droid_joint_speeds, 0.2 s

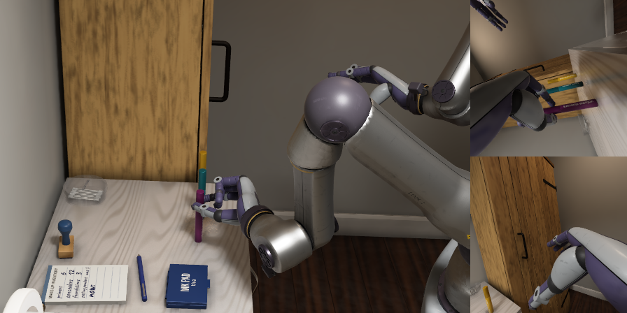R joints -52 26 141 61 -76 14, 435 -46 237, 75 38 -54, 64 -63 45, 106, tips 16 -12 136, 28 115 137, 6 116 138, -18 116 134. L joints 24 35 142 -49 -76 -84, 547 296 97, 95 15 -26, -22 94 -26, 0, tips 15 -34 137, 24 -65 139, 6 -33 85, -11 -28 76. Camera -150 1278 843, 48 -74 -47, -82 -57 6

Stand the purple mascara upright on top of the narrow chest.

[0.00, 0.00, 0.00, 0.00, 0.00, 0.00, 0.00, 0.000, 0.000, 0.000, 0.000, 0.000, 0.000, 0.000, 0.000, 0.000, 0.000, 0.000, 0.000, 0.00, 0.00, 0.00, 0.00, 0.00, 0.00, 0.92, 0.006, 0.026, 0.000, 0.006, -0.043, 0.000, 0.000, -0.007, 0.021, 0.000, -0.005, 0.036]
